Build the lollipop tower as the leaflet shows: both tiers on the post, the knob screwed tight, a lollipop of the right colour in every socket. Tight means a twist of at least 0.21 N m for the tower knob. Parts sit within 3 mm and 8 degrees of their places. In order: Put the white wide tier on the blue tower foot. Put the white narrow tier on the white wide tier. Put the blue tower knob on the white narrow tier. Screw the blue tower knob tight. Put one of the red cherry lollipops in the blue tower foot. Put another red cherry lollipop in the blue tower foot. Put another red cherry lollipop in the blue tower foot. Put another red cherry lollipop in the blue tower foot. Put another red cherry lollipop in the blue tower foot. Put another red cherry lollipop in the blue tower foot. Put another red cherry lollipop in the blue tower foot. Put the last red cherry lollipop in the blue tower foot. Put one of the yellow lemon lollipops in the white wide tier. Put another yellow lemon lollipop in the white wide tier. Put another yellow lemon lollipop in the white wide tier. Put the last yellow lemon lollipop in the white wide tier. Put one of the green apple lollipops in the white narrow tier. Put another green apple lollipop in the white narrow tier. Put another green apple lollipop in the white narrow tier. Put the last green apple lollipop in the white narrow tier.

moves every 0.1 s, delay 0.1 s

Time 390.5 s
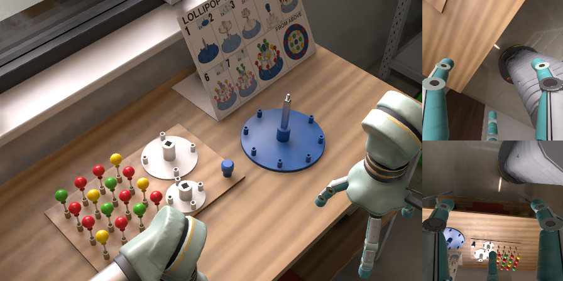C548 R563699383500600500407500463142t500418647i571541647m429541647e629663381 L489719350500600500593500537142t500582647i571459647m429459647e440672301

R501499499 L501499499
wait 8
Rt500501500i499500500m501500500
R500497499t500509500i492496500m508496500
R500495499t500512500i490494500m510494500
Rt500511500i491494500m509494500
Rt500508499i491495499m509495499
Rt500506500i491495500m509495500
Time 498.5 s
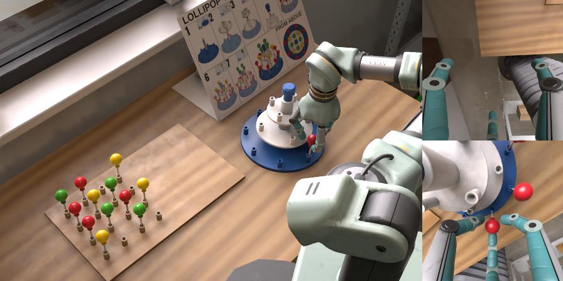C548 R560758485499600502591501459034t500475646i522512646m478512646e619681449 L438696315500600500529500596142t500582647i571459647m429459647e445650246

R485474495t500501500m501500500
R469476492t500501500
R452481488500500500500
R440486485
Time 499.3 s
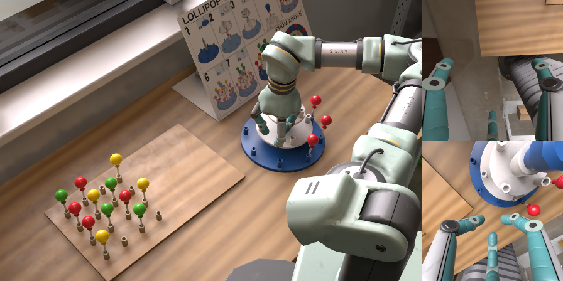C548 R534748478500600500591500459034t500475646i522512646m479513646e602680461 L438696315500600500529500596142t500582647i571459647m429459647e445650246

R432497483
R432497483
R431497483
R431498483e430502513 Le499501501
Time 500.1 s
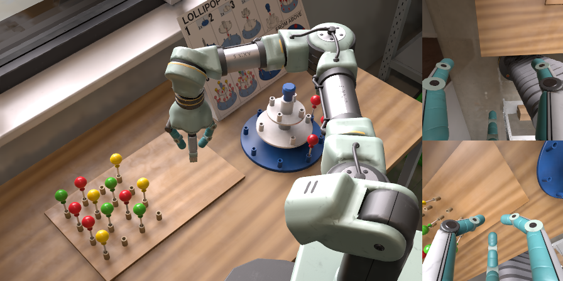C548 R486747466501600500591500459034t500475646i522512646m479513646e556682473 L438696315500600500529500596142t500582647i571459647m429459647e445650246

R432498483
R432498483
R433498483
R433498483
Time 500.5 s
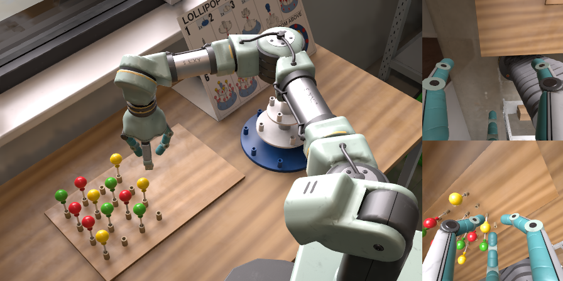C548 R462747460501600500591499459034t500475646i522512646m479513646e532683470 L438696315500600500529500596142t500582647i571459647m429459647e445650246

R433499483
R434501483
R443504485
R455506488
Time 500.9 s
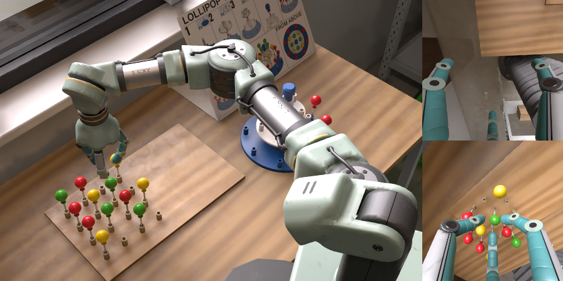C548 R438747454501600500591499459034t500475646i522512646m479513646e508683460 L438696315500600500529500596142t500582647i571459647m429459647e445650246

R474507493
R488505497
R498503500
hold
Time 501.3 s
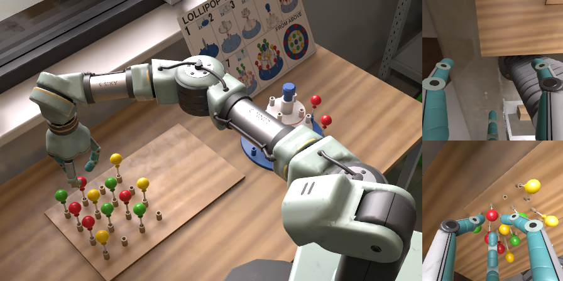C548 R426749450501600500591499459034t500475646i522512646m479513646e497685451 L438696314500600500529500596142t500582647i571459647m429459647e445650246

hold
R501499499
hold
hold
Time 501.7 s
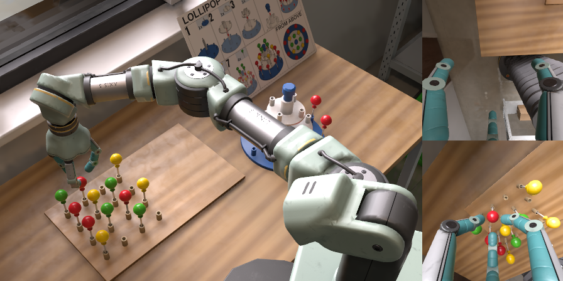C548 R426750450500600500591500459034t500475646i522512646m479513646e497685451 L438696314500600500529500596142t500582647i571459647m429459647e445650246

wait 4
R503498500
hold
hold
hold
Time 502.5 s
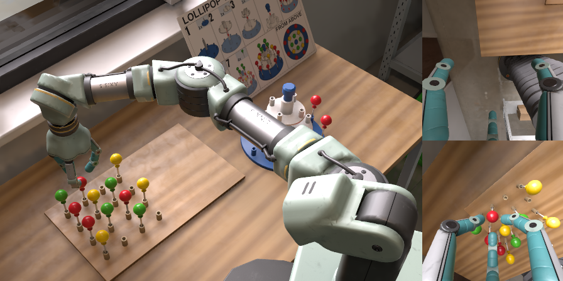C548 R426750451500600500591500459034t500475646i522512646m479513646e497685451 L438696314500600500529500596142t500582647i571459647m429459647e445650246

R501499499
hold
R501500499
R501506500
R501512500
R501517500
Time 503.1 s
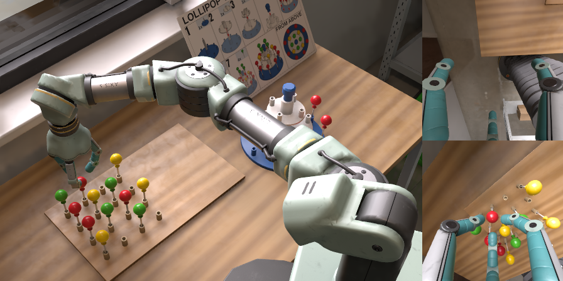C548 R426751451500600500591500459034t500475646i522512646m479513646e497685451 L438696314500600500529500596142t500582647i571459647m429459647e445650246

R501516499
R501512499
R501508499t500504500i498499500m503498500
R501505499i492496500
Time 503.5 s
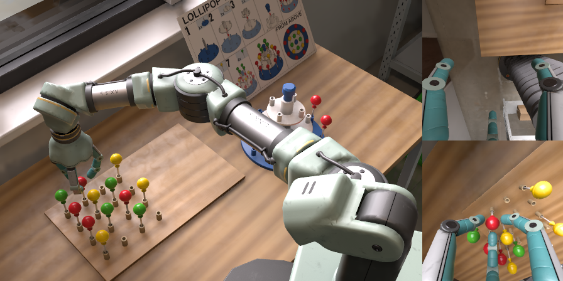C548 R426757451500600500591500459034t500475646i522512646m479513646e497689450 L438696314500600500529500596142t500582647i571459647m429459647e445650246

R501503499t500504500m504498500
Rt500504500i497498500m504498500
Rt500504500i497498500m504498500
Rt500501500i499499500m501499500
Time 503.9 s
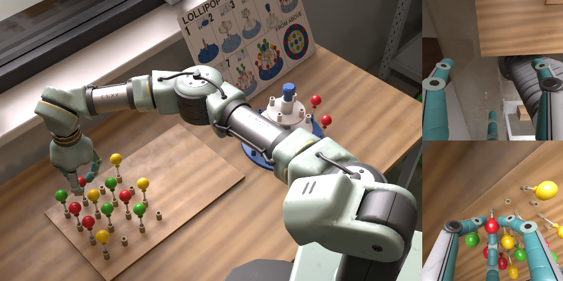C548 R426758451500600500591500459023t500480646i516509646m482511646e496690450 L438696314500600500529500596142t500582647i571459647m429459647e445650246

Rt500503498i494496497m505497497
Rt500506497i490494495m509494495
R501496499t500508496i489494494m510494494
R501484499i490495495m509494495
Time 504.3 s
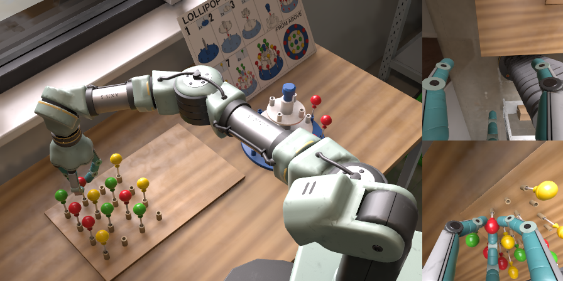C548 R426758451500600500591500459021t500481646i515508646m484510646e496690450 L438696314500600500529500596142t500582647i571459647m429459647e445650246

R503470500
R510454503m508495496
R519446506499500500500
R534448513499502500500
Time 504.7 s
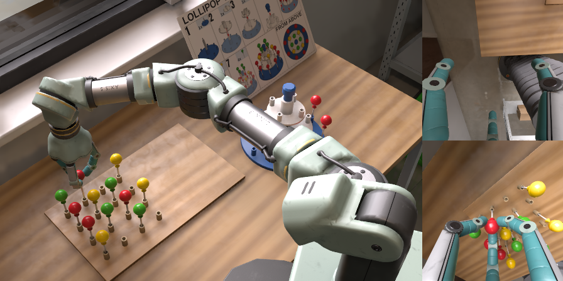C548 R426750451500600501591500460020t500481646i515508646m484510646e498685452 L438696314500600500529500596142t500582647i571459647m429459647e445650246

R547457518499505500500
R558471523500510500500
R563481525500514500500
R566491526500518499500
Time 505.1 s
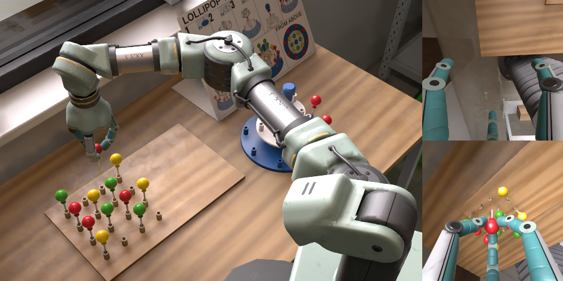C548 R440735457499600500589501455020t500481646i515508646m484510646e512676461 L438696314500600500529500596142t500582647i571459647m429459647e445650246

R566496526500519499500
R566499525499520499500
R565500525499520500500
R565500526500520500500
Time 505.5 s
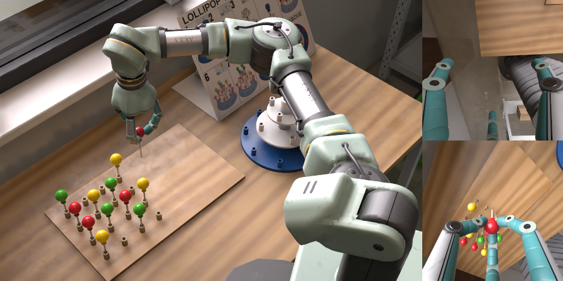C548 R463733467500600500577500436020t500481646i515508646m484510646e534677470 L438696315500600500529500596142t500582647i571459647m429459647e445650246

R565501527500520499500
R565501528500519499500
R564501529500519499500
R563500530500520500500
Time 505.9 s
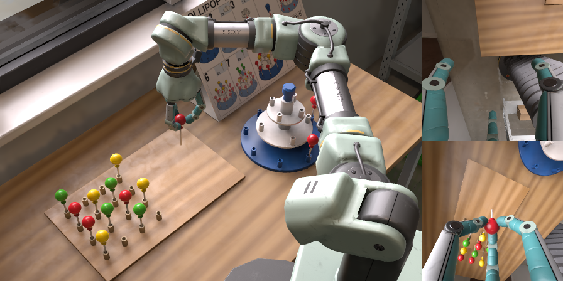C548 R485734478500600500559500420020t500481646i515508646m484510646e556679473 L438696315500600500529500596142t500582647i571459647m429459647e445650246

R563500532500520500500
R562500534500520500500
R560501537500520499500
R556501540500519499500
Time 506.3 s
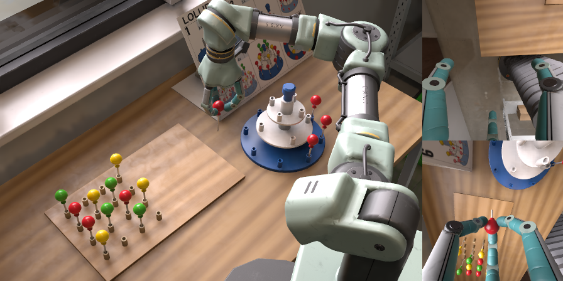C548 R506735490499600500538500408020t500481646i515508646m484510646e575680472 L438696315500600500529500596142t500582647i571459647m429459647e445650246

R552501545500519499500
R542502551501518500500
R533506555501515500500
R523516552501510500500
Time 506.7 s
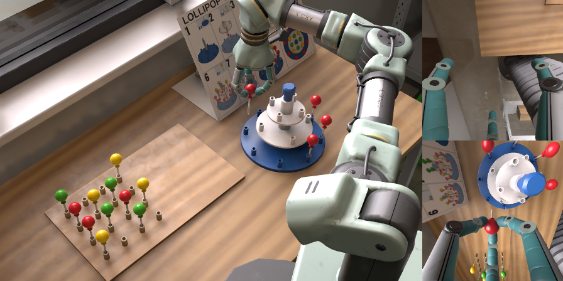C548 R524736506500600499516499401020t500481646i515508646m484510646e584681469 L438696315500600500529500596142t500582647i571459647m429459647e445650246

R517527544500506499500i490496495m508494496
R510534529
R506534516501501500500
R502523505
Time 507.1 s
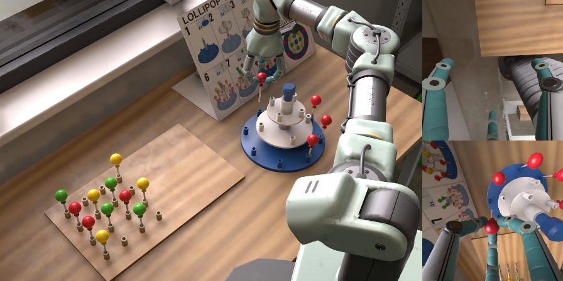C548 R531744523500600499506499400020t500481646i514508645m484509646e578682471 L438696315500600500529500596142t500582647i571459647m429459647e445650246

hold
R500501498
R500499498
hold
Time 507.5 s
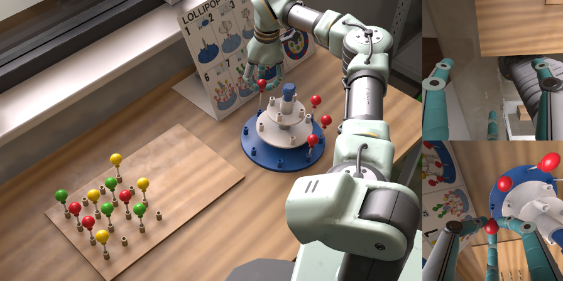C548 R531750525500600499506499400020t500481646i514508645m483509646e577682471 L438696315500600500529500596142t500582647i571459647m429459647e445650246

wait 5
R500497498
hold
hold
hold
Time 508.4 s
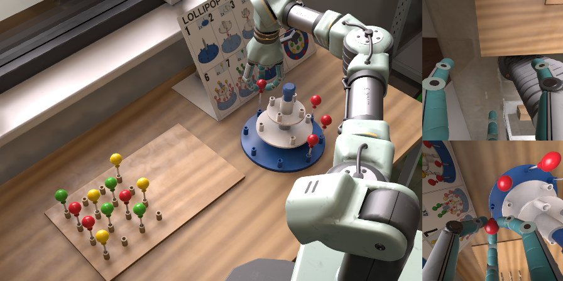C548 R531750524500600500506500400020t500481646i514508645m483509646e577682471 L438696315500600500529500596142t500582647i571459647m429459647e445650246

R500501499501500499500
R500505498501500497500
R500511498
R500514499
R501515499
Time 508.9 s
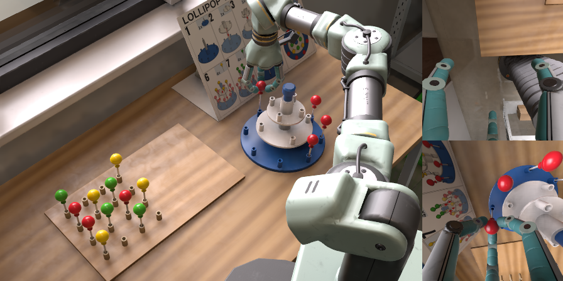C548 R531752524502600500506500400020t500481646i514508645m483509646e576683471 L438696315500600500529500596142t500582647i571459647m429459647e445650246

R501513500t500505498i493496497m507497497
R501509499t500502499i498499499m502499499
R500504499t500499500i501500500m499500500
Rt500498500i502501500m498501500
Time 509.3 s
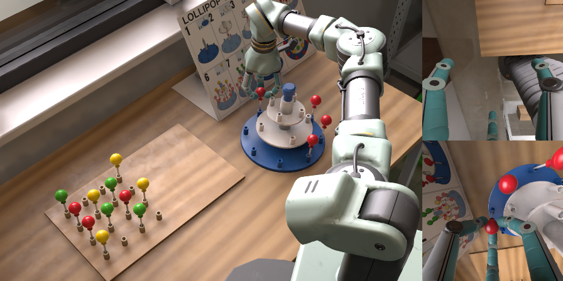C548 R531758525502600500506500400021t500481646i515509646m483510646e574683472 L438696315500600500529500596142t500582647i571459647m429459647e445650246

Rt500497500i503502500m497501500
Rt500496500i503502500m497502500
Ri504503500
Rt500497500i504502500m498501500
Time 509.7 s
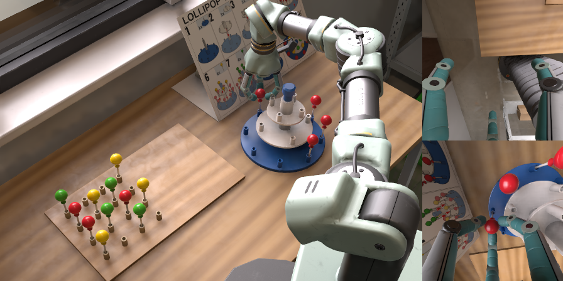C548 R530758525502600500506500400027t500478646i518510646m480511646e574683472 L438696315500600500529500596142t500582647i571459647m429459647e445650246

R501496499m498501500
R501485499500500501500i502501501
R501470498500500503500m501500500
R499454493t500504499i496497499m505497499
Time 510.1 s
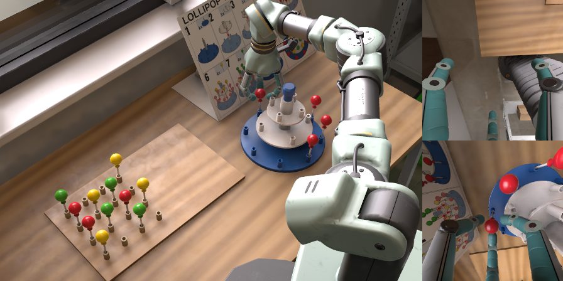C548 R531757525502600500506500400034t500475646i521512646m478512646e575683472 L438696315500600500529500596142t500582647i571459647m429459647e445650246

R497446487t500499500i500499500m499501500
R492454478t500499501i501500500m499501501
R488469470
R478487459499499500500
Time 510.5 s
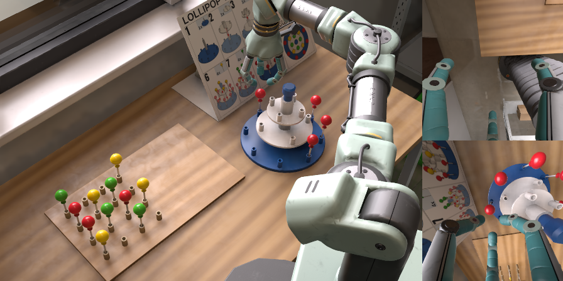C548 R529741521499600501506501400032t500475646i521511646m479512646e580681471 L438696315500600500529500596142t500582647i571459647m429459647e445650246

R468497452
R459502447499498500500
R455503446500498500500
R453503447500497500500
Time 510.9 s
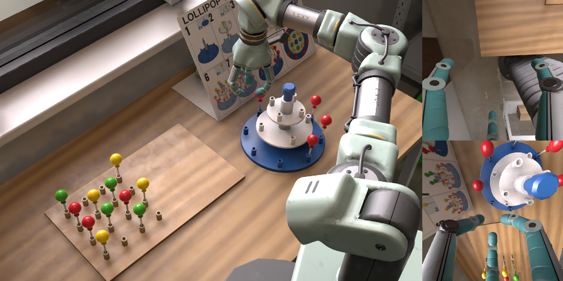C548 R520739506500600500507500400034t500474647i522512646m478513647e581681470 L438696315500600500529500596142t500582647i571459647m429459647e445650246

R452503448
R451503449499498500500e464498508 Le500500501
R450503449499498500500
R449502450500497500500
